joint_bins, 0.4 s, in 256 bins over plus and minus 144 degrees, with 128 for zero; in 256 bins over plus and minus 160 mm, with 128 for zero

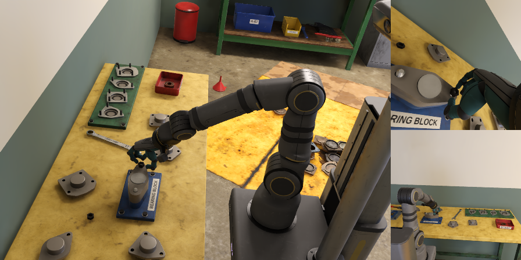R joints 14 -4 11 128 -33 23 49, 456 -51 70, 2 -1 -100, 91 -42 2, 15, tips 14 20 90, 14 59 91, 5 36 62. Torso joints 469. Base. Camera 350 812 836, -3 -81 -58, -99 -4 11

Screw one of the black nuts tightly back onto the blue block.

120 130 113 126 175 130 62 48 128 128 128 128 128 128 128 128 128 128 128 128 128
